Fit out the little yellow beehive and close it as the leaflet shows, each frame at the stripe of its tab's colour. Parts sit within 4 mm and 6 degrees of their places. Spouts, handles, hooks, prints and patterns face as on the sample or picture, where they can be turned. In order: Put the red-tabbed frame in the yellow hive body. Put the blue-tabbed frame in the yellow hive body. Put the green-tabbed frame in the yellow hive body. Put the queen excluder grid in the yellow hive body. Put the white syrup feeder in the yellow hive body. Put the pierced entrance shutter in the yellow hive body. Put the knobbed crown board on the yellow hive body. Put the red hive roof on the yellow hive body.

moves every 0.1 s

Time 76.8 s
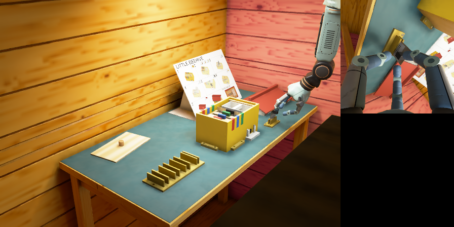C523 R617648601455581537440442555026t500479646i518510647m481511647e650513557

R493513505501500500500
R494512505
R496507503
hold
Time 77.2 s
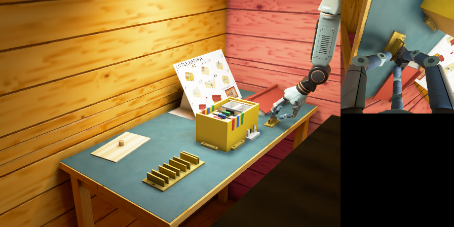C523 R615652603455581538441441555026t500479646i518510647m481511647e647518560

hold
hold
Ri494497500m507496500
hold
Ri494497500
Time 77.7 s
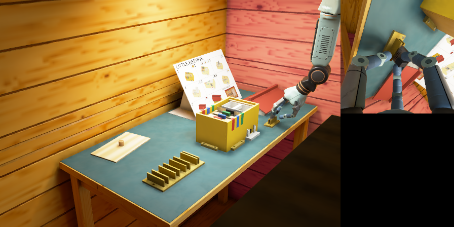C523 R615652603455581538441441555020t500479646i514508647m486508647e647518560

hold
Ri497498499m503498499
Ri496498499m505498499
Ri494497498m506497498
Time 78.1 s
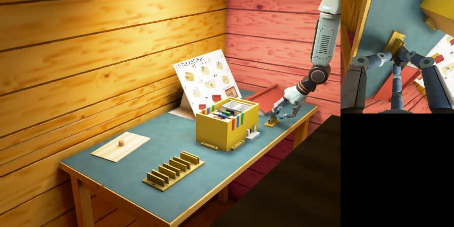C523 R615652603455581538441441555018t500479646i513507647m487507647e647518560

Ri493498497m507498497
Ri492498496m508498497
Ri491499496
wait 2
R500491500
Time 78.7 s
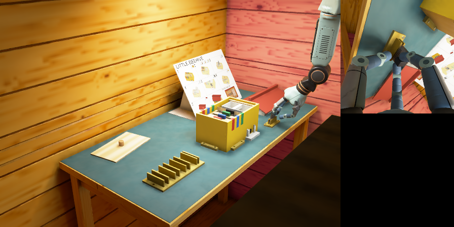C523 R615652603455581538441441555016t500479646i512506647m488506647e647518560

R499481498
R490477487
R480478474
R472478466
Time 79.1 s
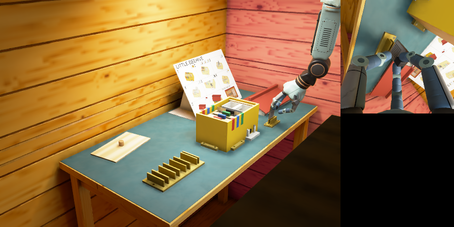C523 R611643597455581538441441555016t500479646i512506647m487506647e646510551

R471478465
R469476466501500499500
R466477467
R463490466
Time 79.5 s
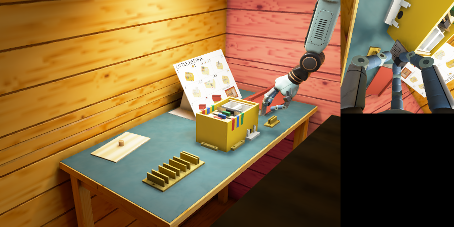C523 R597634583456581539440441554016t500479646i512506647m487506647e640501536

R464506468500500500500
R475517478
R488520489
R496516496
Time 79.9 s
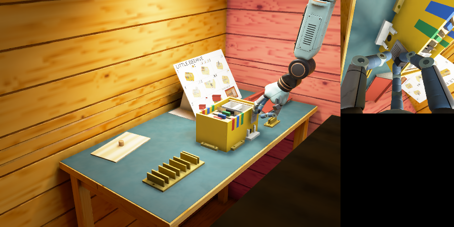C523 R586639573457581539440441555016t500479646i512506647m487506647e631505532

R499508499
R500502500
R500501500
hold
hold
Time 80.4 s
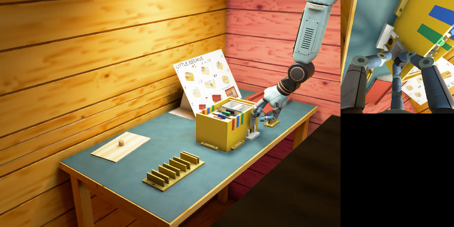C523 R586641573456581539440441554016t500479646i512506647m487506647e629507533

R498501502500501498500
R496502504499501497500
R495503504499500497500
R497505504499500498500
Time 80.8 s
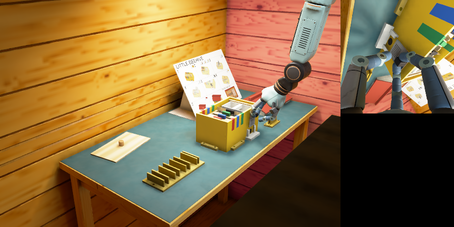C523 R584642574459583539439444555016t500479646i512506647m487506647e628507533

R498507502
R499508501
R500510500
R501513500
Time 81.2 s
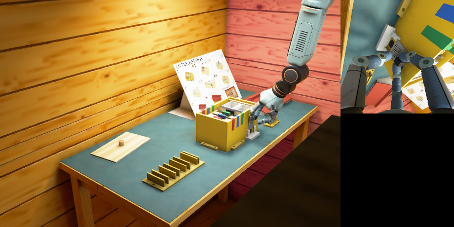C523 R584646574460583538438445556016t500479646i512506647m487506647e626510535

R500514500
R500513500
R500509499
R500505500
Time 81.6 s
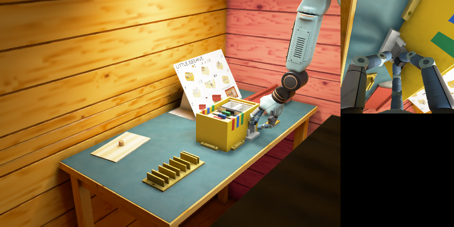C523 R584651574460583538438445556016t500479646i512506647m487506647e623515537

R500502500
hold
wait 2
R500500500i500501500m501501500
R500499500i500501500m501500500
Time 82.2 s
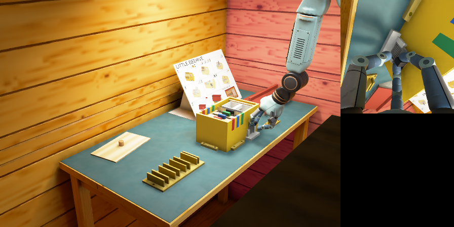C523 R584651574460583538438445556017t500479646i512506647m487506647e623515537

R500499500t500499500i501500500m499500500
R501498499t500496500i502501500m498501500
R504493497t500499500
R506486495t500502500m498501500
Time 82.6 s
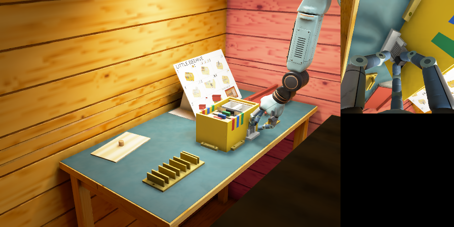C523 R585650574460583538438444556021t500476646i515507647m485507648e624513536

R505471495t500503500i504503499m495504499
R502457498
R501449499i503503500m497503499
R501449500
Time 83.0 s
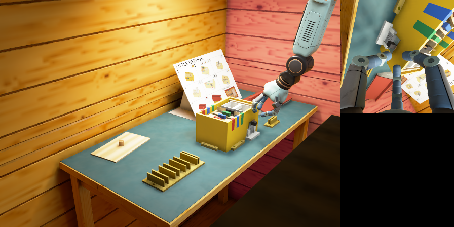C523 R586633572460583538438444556025t500479646i518510646m481510647e634500528

R501460500
R500474500
R499487500
hold
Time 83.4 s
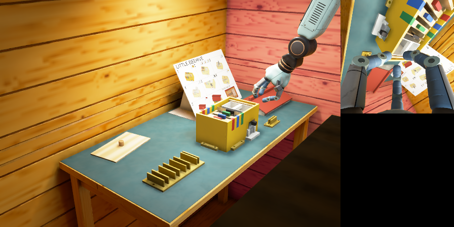C523 R587620572460583538438445556026t500479646i518511647m481510646e643492521

Rm501500500
hold
B501500500
B507503500
B519507500
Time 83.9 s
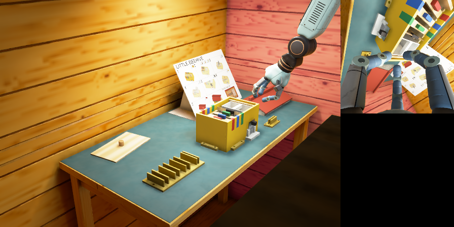C523 R586620572460583538438444556026t500479646i518511647m482510646e642492521

B533512500
B544515500
B552518500
B556520500
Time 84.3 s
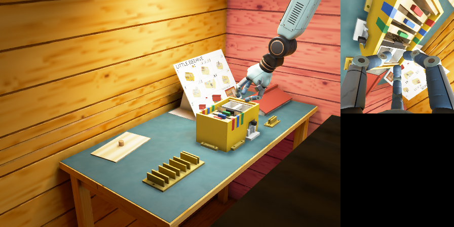C523 R567620574460583538438445556026t500479646i518511647m482510646e623492523

B557521500
B554520500
B547517500
B538513501
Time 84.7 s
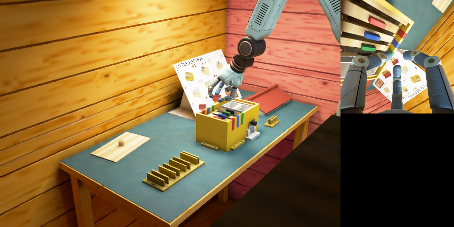C523 R542621575460583538438445556026t500479646i518511647m482510646e599492525

B526509501
B513504500
hold
hold
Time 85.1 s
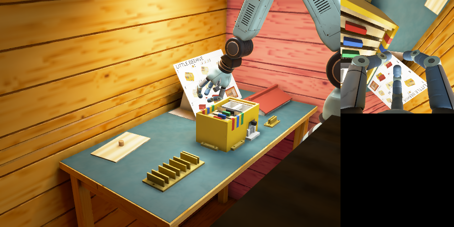C523 R534621576460583538438445556026t500479646i518511647m482510646e591492526

hold
hold
hold
hold
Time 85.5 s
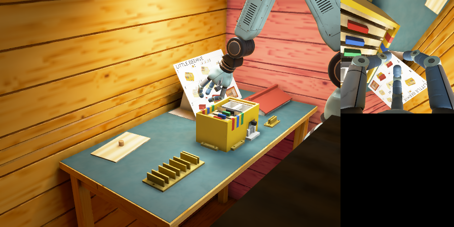C523 R535621576460583538438445556026t500479646i518511647m482510646e591492525

hold
R491503499500499500500t500495500i504502500m496503500
R480507497499498500500
R465512495496498500500
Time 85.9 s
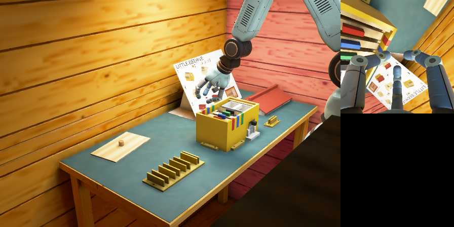C523 R531622576459583537437445555032t500476646i521512647m480512646e589494526

R454516493494499499500m498501500
R449519492492500499500
R447519491490500500500
R446517492490501501500
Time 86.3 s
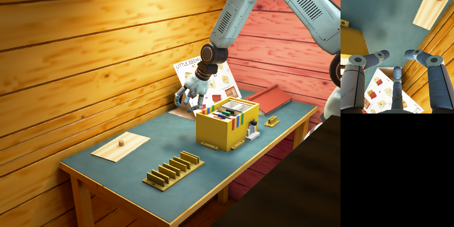C523 R510630573460588527437452561035t500474646i522513647m478513646e576504529

R446517492489501501500
R445517491488501502500
R445517491488501503500
R446518492488501504500
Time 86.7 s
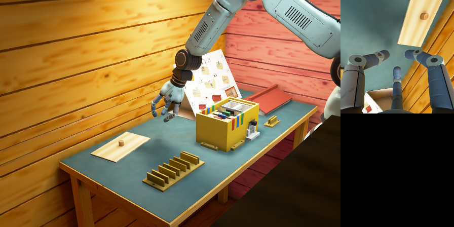C523 R487638569458590512439462570035t500474646i522513647m478513646e563518533

R447518493488501505500
R447519493488500506500
R448519493488499506500
R450520494489498507500
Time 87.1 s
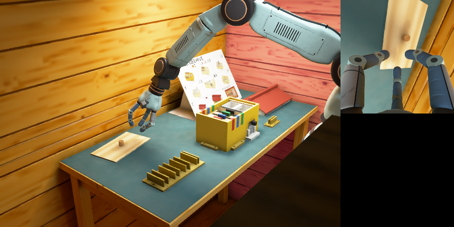C523 R463646565452588496441472576035t500474646i522513647m478513646e553537536

R454519495491498508500
R465516496495498507500
R478511497498499505500
R489507499500500504500
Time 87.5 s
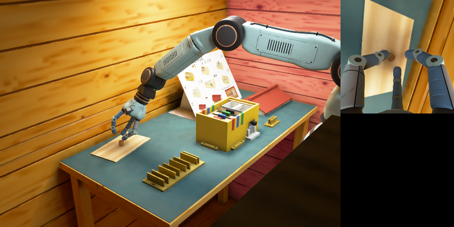C523 R448653563446583487441473577035t500474646i522513647m478513646e548555538

R495504500
hold
hold
hold
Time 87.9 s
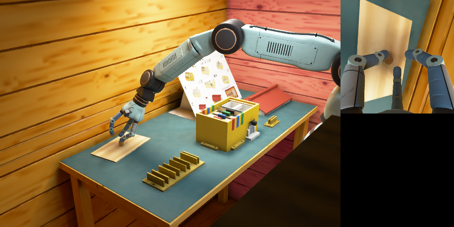C523 R447654563444582488442472577035t500474646i522513647m478513646e547557537

R501506501
R501513501
R500515501
R500513500501499500500
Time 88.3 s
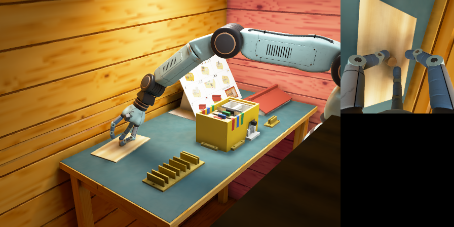C523 R447659563444582488442472577035t500474646i522513647m478513646e547560538

R501508500
R500503500500500500500
hold
hold
Rt500508500m507496500
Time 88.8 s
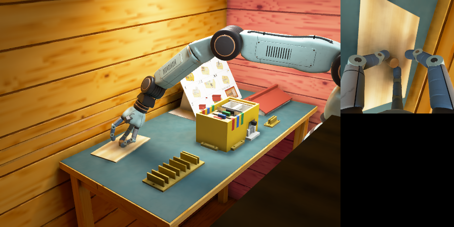C523 R447660563444582488442471576035t500474646i522513647m478513646e547562538

hold
Rt500507500
Rm503498500
Rt500503500m504497500
Rt500505500m505495499
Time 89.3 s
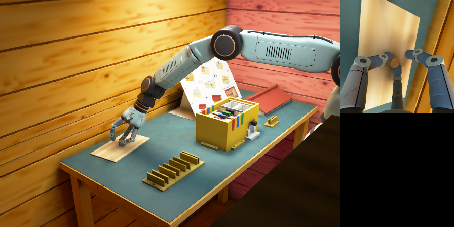C523 R447660563444582488442471576026t500481647i522513647m483510647e547562538

Rt500506499m507494498
Rt500507498m507493497
Rt500507497m508492495
Rt500507495m506492495
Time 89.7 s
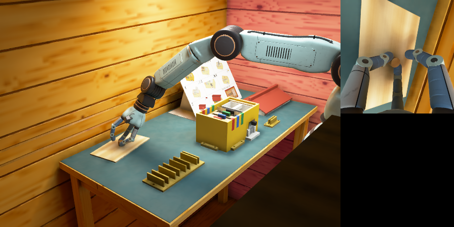C523 R447660563444582488442471576025t500483648i522513647m485510648e547562538

hold
hold
R500491500
R500480500
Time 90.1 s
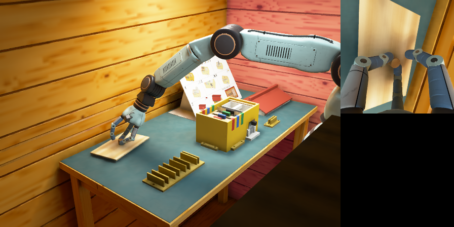C523 R447658563444582488442471576025t500483646i522513647m485510647e547561538

R501465500
R503455501
R510451502500501500500
R519451503500502500500
